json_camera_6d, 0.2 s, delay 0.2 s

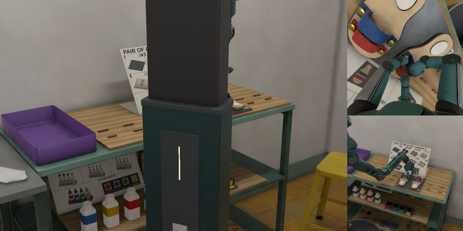R 154 -84 1994, 1 94 33, -58 28 -77, 10, tips 0 -1 152, 17 10 112, -17 10 113. Base. Camera 636, -1 -95 -32
{"arm": {"position": [0.154, -0.084, 1.994], "rotation": [0.818, 0.181, -0.546, -0.575, 0.278, -0.769], "gripper": 0.010, "thumb": [0.000, -0.001, 0.152], "index": [0.017, 0.010, 0.112], "middle": [-0.017, 0.010, 0.113]}, "base": [0.000, 0.000, 0.000]}

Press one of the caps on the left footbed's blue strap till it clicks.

{"arm": {"position": [0.154, -0.070, 1.998], "rotation": [0.816, 0.182, -0.549, -0.578, 0.272, -0.769], "gripper": 0.009, "thumb": [0.000, 0.000, 0.153], "index": [0.017, 0.010, 0.112], "middle": [-0.017, 0.010, 0.113]}, "base": [0.000, 0.000, 0.000]}
